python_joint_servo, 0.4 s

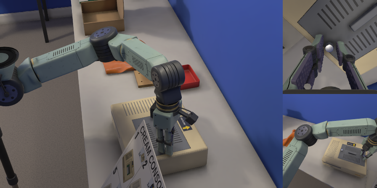R joints -5 105 82 80 77 101 -37, 681 -344 883, 0 0 -100, 65 76 0, 23. Torso joints 542. Camera 436 -1158 1706, 17 78 -60, 97 -24 -4
arm.servo_j([-0.080, 1.824, 1.424, 1.403, 1.342, 1.756, -0.653])
arm.gripper.move(0.023)
torso.move(0.542)

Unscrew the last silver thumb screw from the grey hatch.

arm.servo_j([-0.079, 1.809, 1.407, 1.406, 1.360, 1.767, 0.265])
